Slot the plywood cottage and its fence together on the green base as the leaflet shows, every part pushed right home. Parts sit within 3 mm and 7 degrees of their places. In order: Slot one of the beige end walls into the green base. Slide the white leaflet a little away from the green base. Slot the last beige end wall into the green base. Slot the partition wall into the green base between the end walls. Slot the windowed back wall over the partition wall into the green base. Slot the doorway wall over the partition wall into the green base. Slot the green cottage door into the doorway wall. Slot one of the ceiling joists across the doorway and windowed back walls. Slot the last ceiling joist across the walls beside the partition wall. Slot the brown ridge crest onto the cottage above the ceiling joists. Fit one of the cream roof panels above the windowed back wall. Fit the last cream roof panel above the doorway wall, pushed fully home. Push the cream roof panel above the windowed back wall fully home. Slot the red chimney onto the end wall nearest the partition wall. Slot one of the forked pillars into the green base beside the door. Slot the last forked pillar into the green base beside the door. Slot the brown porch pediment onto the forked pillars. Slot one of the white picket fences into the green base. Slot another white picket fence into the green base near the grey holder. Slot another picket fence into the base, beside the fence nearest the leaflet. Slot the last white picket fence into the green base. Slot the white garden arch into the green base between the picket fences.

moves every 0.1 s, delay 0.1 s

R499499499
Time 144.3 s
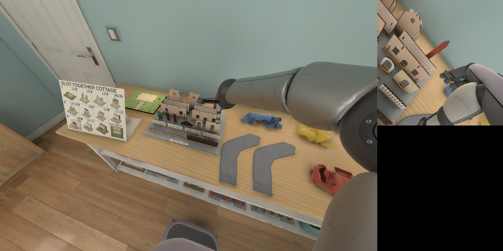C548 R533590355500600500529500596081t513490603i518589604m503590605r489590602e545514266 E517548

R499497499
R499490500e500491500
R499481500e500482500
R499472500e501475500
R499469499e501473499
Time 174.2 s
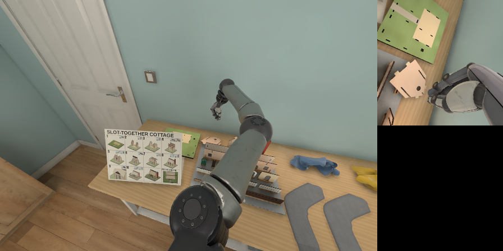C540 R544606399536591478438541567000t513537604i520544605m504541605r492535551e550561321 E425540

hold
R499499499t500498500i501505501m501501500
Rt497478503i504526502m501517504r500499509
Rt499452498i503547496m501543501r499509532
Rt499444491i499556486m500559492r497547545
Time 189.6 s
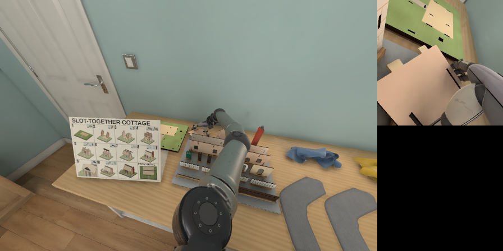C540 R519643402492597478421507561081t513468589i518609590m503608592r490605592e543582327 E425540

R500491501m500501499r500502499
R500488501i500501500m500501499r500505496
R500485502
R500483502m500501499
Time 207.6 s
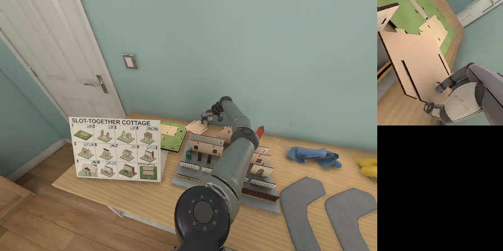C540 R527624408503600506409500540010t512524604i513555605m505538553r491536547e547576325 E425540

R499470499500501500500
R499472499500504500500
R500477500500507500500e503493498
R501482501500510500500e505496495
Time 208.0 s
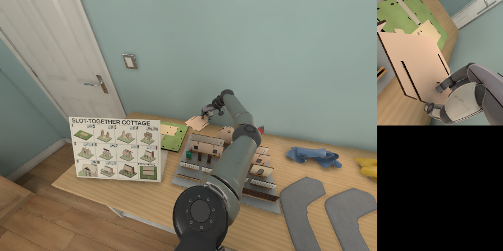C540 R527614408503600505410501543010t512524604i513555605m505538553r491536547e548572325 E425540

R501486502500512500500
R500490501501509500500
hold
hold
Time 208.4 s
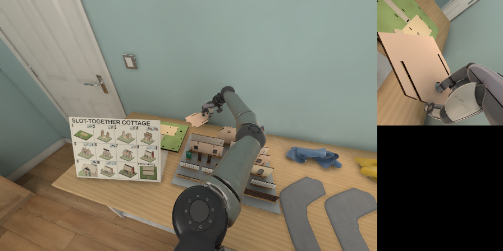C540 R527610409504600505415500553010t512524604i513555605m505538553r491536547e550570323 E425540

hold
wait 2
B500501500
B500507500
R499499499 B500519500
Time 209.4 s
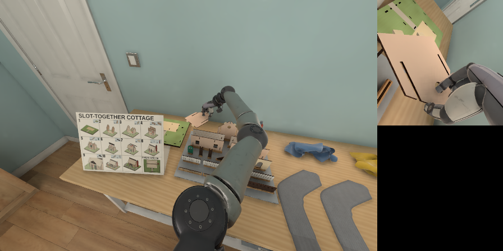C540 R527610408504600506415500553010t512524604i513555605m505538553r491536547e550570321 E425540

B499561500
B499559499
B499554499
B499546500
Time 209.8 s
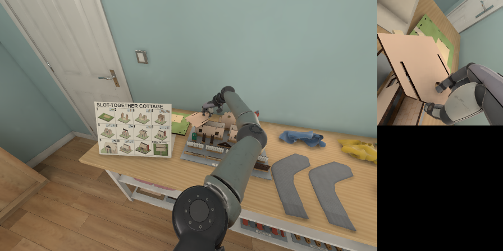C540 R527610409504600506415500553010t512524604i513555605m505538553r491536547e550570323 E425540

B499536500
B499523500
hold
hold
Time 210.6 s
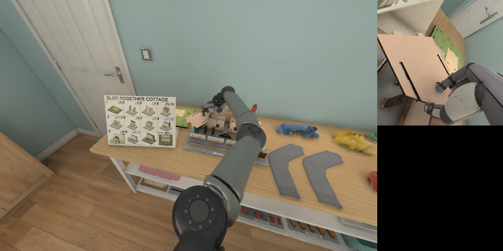C540 R527610409504600505415500553010t512524604i513555605m505538553r491536547e550570322 E425540

hold
hold
hold
hold
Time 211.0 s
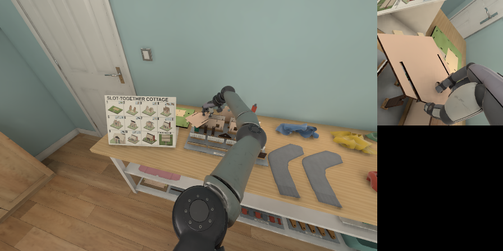C540 R527610409504600505415501553010t512524604i513555605m505538553r491536547e550570323 E425540

R500495500500505500500
R501492502500509500500
R502490503501513500500
R503489503501514500500
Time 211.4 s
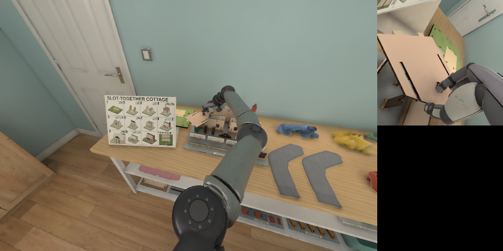C540 R528609409504600505418501557010t512524604i513555605m505538553r491536547e550569322 E425540

R503490502501514500500
R503490503501514500500t503519494
R503490503501515500500
R503490503501515500500
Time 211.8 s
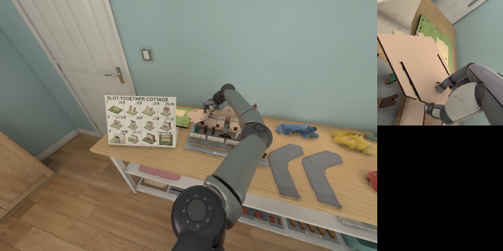C540 R529606411505600505429500570010t512524604i513555605m505538553r491536547e552566320 E425540

R503490502501515500500
R503490502501514500500
R504490502501514500500
R504491502501515500500
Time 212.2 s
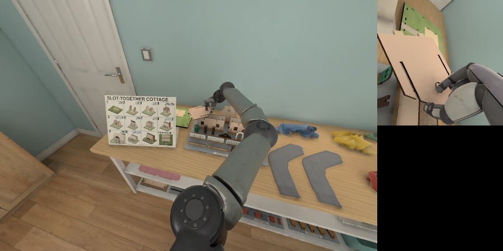C540 R531603412506600505442499582010t512524604i513555605m505538553r491536547e553563319 E425540

R503491502501515500500
R503491502501515500500
R503491502501514500500
R503491501501514500500
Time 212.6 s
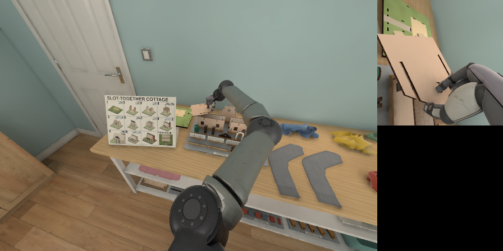C540 R532600413507600505457499590010t512524604i513555605m505538553r491536547e553558317 E425540

R503491501500514500500
R503491500500515500500
R504492501501515500500e497491500
R504492500501515500500
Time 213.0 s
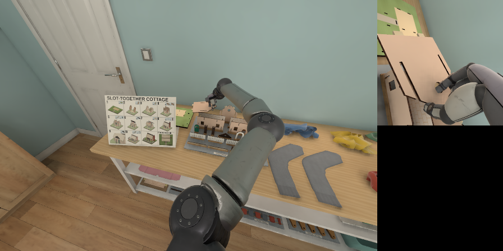C540 R534597414507600504474498596010t512524604i513555605m505538553r491536547e553554317 E425540

R504492500501514500500
R503492500501514500500
R503492500501514500500
R503492500501515500500
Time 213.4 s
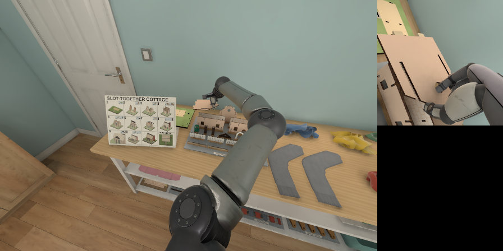C540 R536595414508600503491497600010t512524604i513555605m505538553r491536547e552551316 E425540

R504493499500515500500
R503493499500515500500
R503493498501514500500
R503493498501514500500
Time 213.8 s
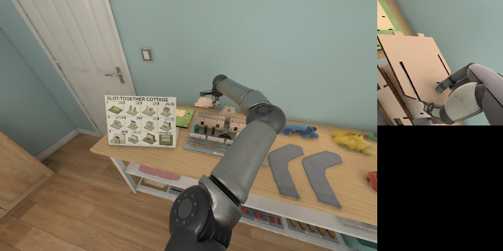C540 R537593414508600502509497600010t512524604i513555605m505538553r491536547e549547316 E425540

R503493498501514500500
R503494498500515500500
R503494498500515500500
R503495498501515500500
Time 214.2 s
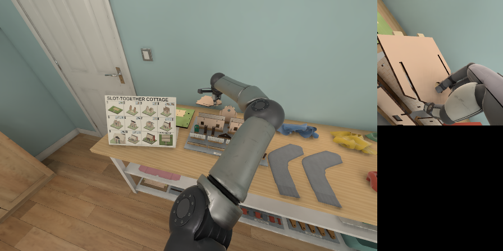C540 R539591414508600502525496597010t512524604i513555605m505538553r491536547e547543317 E425540

R503495498501514499500
R504495497501514499500
R503495497500515500500
R503495497500515500500
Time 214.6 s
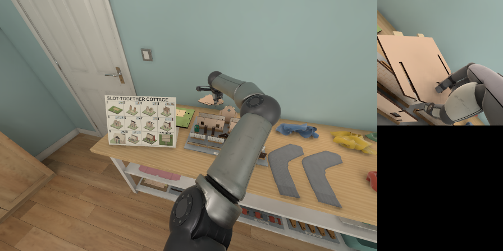C540 R540589413509600501542495591010t512524604i513555605m505538553r491536547e544541318 E425540

R503496496500515500500
R503496496501514500500
R503497496501514500500e494501504
R503497496501514500500
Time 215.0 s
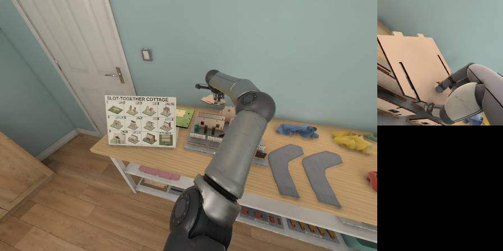C540 R542588412509600499557495582010t512524604i513555605m505538553r491536547e541539319 E425540

R503498495500515500500
R503498495500515500500
R502499495500515500500
R502499495501514500500
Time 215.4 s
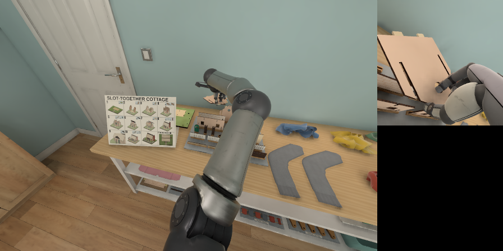C540 R543587411508600498571495571010t512524604i513555605m505538553r491536547e539539320 E425540

R502500494501514500500
R503501494501515500500
R503502494500515500500
R502503494500515500500
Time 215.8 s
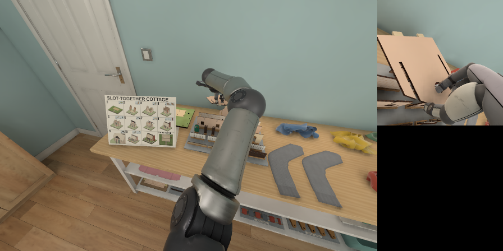C540 R544587410508600498582495557010t512524604i513555605m505538553r491536547e536539322 E425540

R502504494500514500500
R502506493500514500500
R503508493500514500500
R503510493500515500500
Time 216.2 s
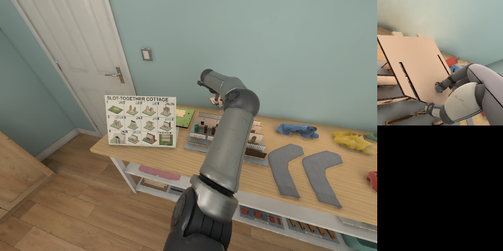C540 R545589408507600497591495542010t512524604i513555605m505538553r491536547e534540324 E425540

R502512493500515500500
R502515493500515500500
R501519492500514500500
R501522493500513500500
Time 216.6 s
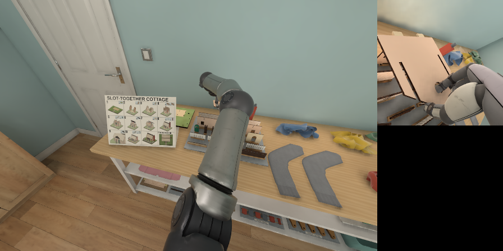C540 R546594406506600495597495525010t512524604i513555605m505538553r491536547e532542326 E425540

R501523494500511500500
R501523495500508500500
R500521496500505500500
R499519497
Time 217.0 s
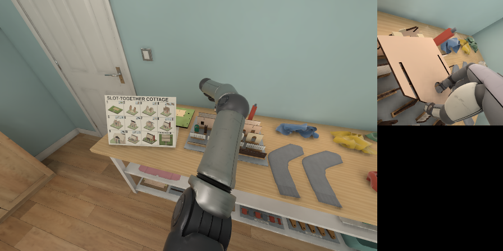C540 R547602404505600494599496512010t512524604i513555605m505538553r491536547e531546328 E425540

R499517498
R499514499
R499509499
hold
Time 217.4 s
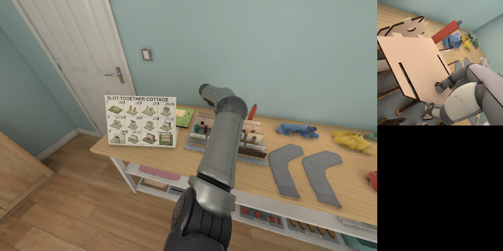C540 R547608403505600494599496510010t512524604i513555605m505538553r491536547e531548329 E425540

hold
hold
hold
R500501499501500501500
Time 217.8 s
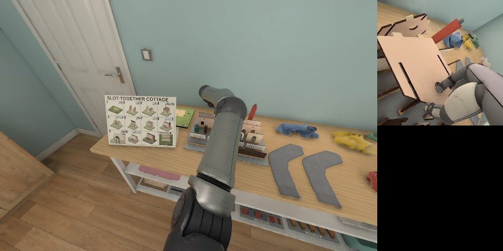C540 R547609403505600494599496510010t512524604i513555605m505538553r491536547e531548329 E425540

R500503499502500501500
R500505499503500501500
R500506500503499501500
R500506500503499500500
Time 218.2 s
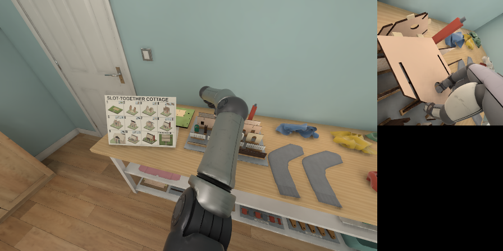C540 R547611404504600496599497510010t512524604i513555605m505538553r491536547e531548329 E425540

R500506500503499500500
R500506500503500500500
R500506500503500501500
R500506500
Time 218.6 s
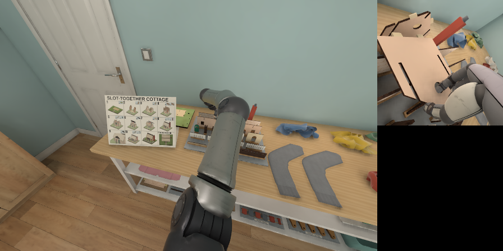C540 R547613404503600500599497510010t512524604i513555605m505538553r491536547e532548328 E425540

R499506499
R499506499501500500500
R499506499
R499506499
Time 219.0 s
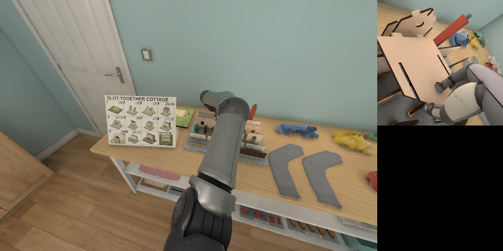C540 R547616404502600501599497511010t512524604i513555605m505538553r491536547e532549328 E425540

R499504499
hold
hold
hold
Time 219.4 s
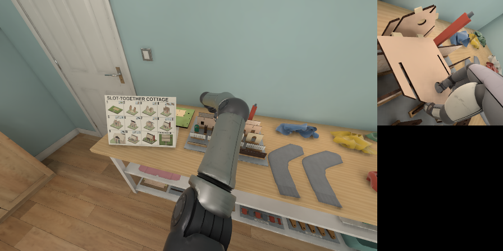C540 R547617404503600502599497511010t512524604i513555605m505538553r491536547e532549329 E425540

Rt502515496i503484495
Rt501505499i501495499
Rt500499500i500501500
Rt500498500i499502500
Rt500497500i500503500
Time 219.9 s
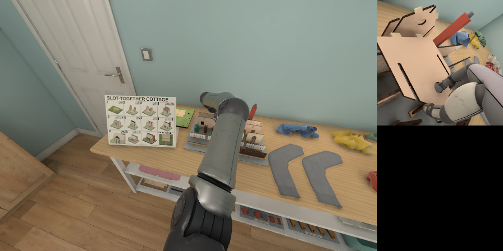C540 R547617404503600502599497511013t512522604i513556605m505538553r491536547e532549329 E425540

Rt500496500i500504500
Rt500496500i500504500m500499504r500499504
Rm500499506r500498505
Rm500499507r500498506
Rm500500505r500499505
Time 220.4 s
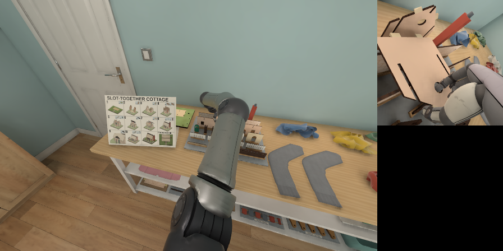C540 R547617404503600502599497511019t512518604i512561605m505537556r491535550e532549329 E425540

Rm500500504r500500504
Rm500500502
hold
R499498499m500500501
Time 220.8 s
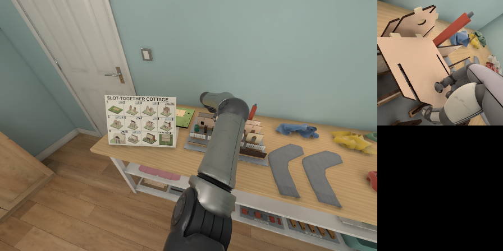C540 R547617404503600502599497511019t512517604i512561605m505536562r491534555e532549329 E425540

R499497499
R499495499
R500494499
R500493499
R499493499
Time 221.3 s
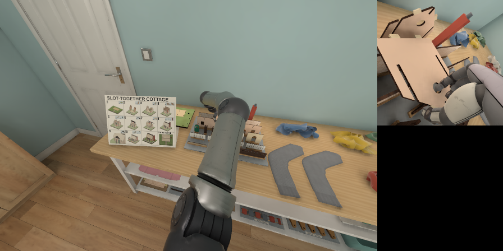C540 R547616404503600502599497511019t512517604i512561605m505536562r491534555e532549329 E425540

R499491499
R499489499
R499487499
R499487499
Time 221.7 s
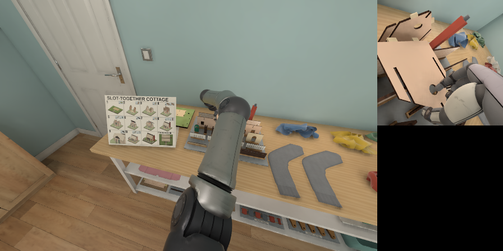C540 R547614404503600502599497511019t512517604i512561605m505536562r491534555e533548328 E425540

hold
R499495499
hold
hold
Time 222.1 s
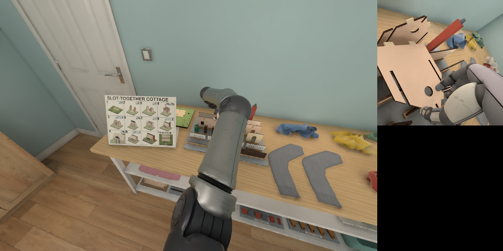C540 R547611404503600502599497511019t512517604i512561605m505536562r491534555e533547328 E425540

hold
R499494499500498501500e505501498
R499489498500496501500
R499481498500493503500
R499476497499490503500
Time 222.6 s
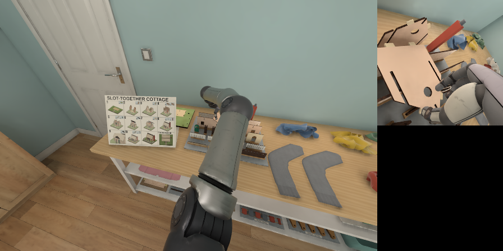C540 R547609404502600502599498513019t512517604i512561605m505536562r491534555e534546327 E425540

R498470497499485505500
R497468496498481506500
R495469495498479507500
R494472494497478508500
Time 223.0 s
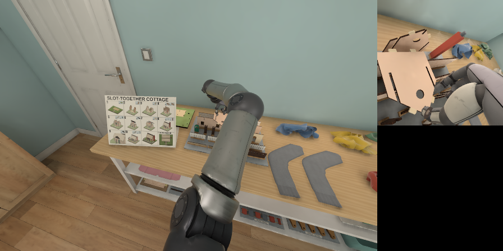C540 R547600404496600500596503528019t512517604i512562605m505536562r491534555e538541322 E425540

R493476494497477508500
R493480494496477507500
R493483494496477507500
R492486494495477506500
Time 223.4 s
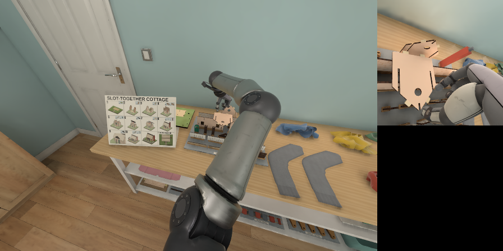C540 R544592402488599494584513552019t512517604i512562605m505536562r491534555e543539316 E425540

R492489493495477506500
R492491493494477506500
R491492494494477506500
R490494494494477505500
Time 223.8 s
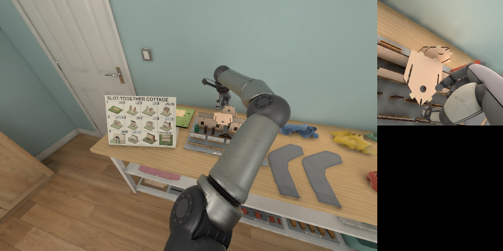C540 R542588399484597484566523572019t512517604i512562605m505536562r491534555e547540314 E425540

R490496494493477504500
R490497494493477504500
R490498494493477503500
R490499494493477503500
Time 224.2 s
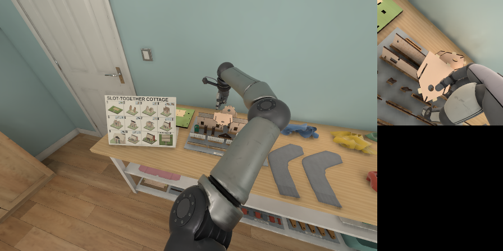C540 R539586397484595472543532585019t512517604i512562605m505536562r491534555e548542315 E425540

R490500494492477502500e496512511
R489500494492477502500e494512512
R489501494492477501500
R489502494492477501500
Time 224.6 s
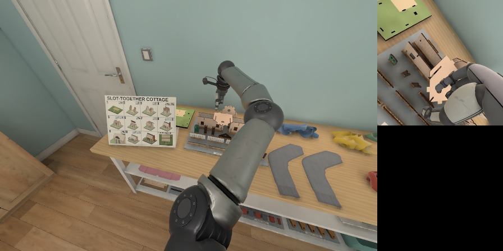C540 R536586395491591460517541590019t512517604i512562605m505536562r491534555e547546318 E425540

R489503494492477500500
R489504495492477500500
R489505495492477499500
R489505495492477498500
